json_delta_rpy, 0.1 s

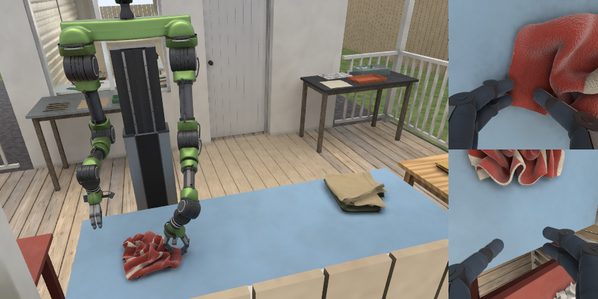R 376 -250 946, 50 0 -87, 87 0 50, 50, tips 0 -34 146, 12 33 147, -12 32 147. L 505 68 824, 0 0 -100, -22 -98 0, 25, tips 0 22 145, 12 -20 146, -12 -20 147. Base. Camera 1599 47 1857, -87 20 -45, 24 97 -4

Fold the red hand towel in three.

{"right": {"grip": 0.40}}
